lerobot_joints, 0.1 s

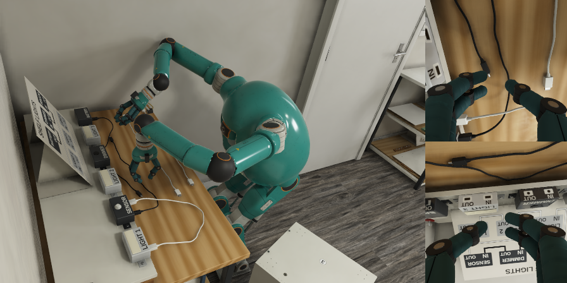R joints 121 78 -84 128 49 -64 -5, 595 -149 152, 77 15 -62, -14 99 5, 24, tips 0 -21 146, 12 20 147, -12 20 147. L joints 114 62 -71 93 98 -94 58, 548 164 89, -2 -1 -100, -100 -1 2, 24, tips 0 21 146, 12 -20 147, -12 -20 147. Torso joints 358. Base. Camera 764 1151 985, -35 -74 -57, -93 34 13
{"right_j1.pos": 121.3, "right_j2.pos": 78.3, "right_j3.pos": -84.5, "right_j4.pos": 127.8, "right_j5.pos": 48.7, "right_j6.pos": -64.5, "right_j7.pos": -5.0, "right_grip.pos": 19, "right_thumb_x.pos": 0.0, "right_thumb_y.pos": -20.8, "right_thumb_z.pos": 145.7, "right_index_x.pos": 11.5, "right_index_y.pos": 20.0, "right_index_z.pos": 146.6, "right_middle_x.pos": -11.5, "right_middle_y.pos": 19.9, "right_middle_z.pos": 146.6, "left_j1.pos": 114.5, "left_j2.pos": 62.1, "left_j3.pos": -71.1, "left_j4.pos": 93.1, "left_j5.pos": 98.3, "left_j6.pos": -94.1, "left_j7.pos": 58.3, "left_grip.pos": 19, "left_thumb_x.pos": 0.0, "left_thumb_y.pos": 21.1, "left_thumb_z.pos": 145.8, "left_index_x.pos": 11.5, "left_index_y.pos": -20.1, "left_index_z.pos": 147.1, "left_middle_x.pos": -11.5, "left_middle_y.pos": -19.9, "left_middle_z.pos": 146.7, "t1.pos": 358.4, "forward.pos": 0.0, "left.pos": 0.0, "turn_left.pos": 0.0}

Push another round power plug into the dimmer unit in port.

{"right_j1.pos": 121.3, "right_j2.pos": 78.3, "right_j3.pos": -84.5, "right_j4.pos": 127.8, "right_j5.pos": 48.7, "right_j6.pos": -64.5, "right_j7.pos": -5.0, "right_grip.pos": 19, "right_thumb_x.pos": 0.0, "right_thumb_y.pos": -21.2, "right_thumb_z.pos": 145.5, "right_index_x.pos": 11.5, "right_index_y.pos": 20.5, "right_index_z.pos": 146.6, "right_middle_x.pos": -11.5, "right_middle_y.pos": 19.5, "right_middle_z.pos": 146.5, "left_j1.pos": 115.0, "left_j2.pos": 61.6, "left_j3.pos": -70.9, "left_j4.pos": 90.5, "left_j5.pos": 96.8, "left_j6.pos": -94.2, "left_j7.pos": 55.3, "left_grip.pos": 19, "left_thumb_x.pos": 0.0, "left_thumb_y.pos": 21.6, "left_thumb_z.pos": 145.8, "left_index_x.pos": 11.5, "left_index_y.pos": -20.3, "left_index_z.pos": 147.0, "left_middle_x.pos": -11.5, "left_middle_y.pos": -19.7, "left_middle_z.pos": 146.8, "t1.pos": 358.4, "forward.pos": 0.2, "left.pos": 0.0, "turn_left.pos": 0.0}
